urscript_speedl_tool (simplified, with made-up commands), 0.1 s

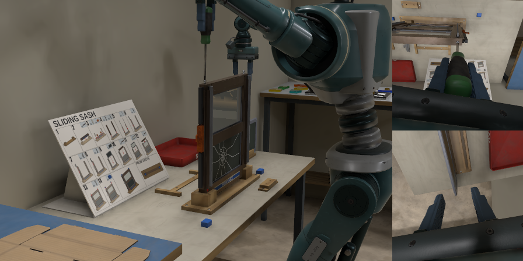R 180 243 2069, 2 100 0, -90 1 43, 44. L 27 35 1504, -1 100 -1, -61 -1 -79, 29. Base. Camera 558, 0 21 98, 100 0 0

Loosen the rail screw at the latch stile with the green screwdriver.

right: speedl(in_tool([0.000, 0.000, 0.000, 0.00, 0.00, 0.00]), a=5)
right: rq_move(153)
left: speedl(in_tool([-0.008, 0.002, 0.000, 0.01, 0.00, -2.18]), a=5)
left: rq_move(254)
set_base([0.000, 0.000, 0.00])
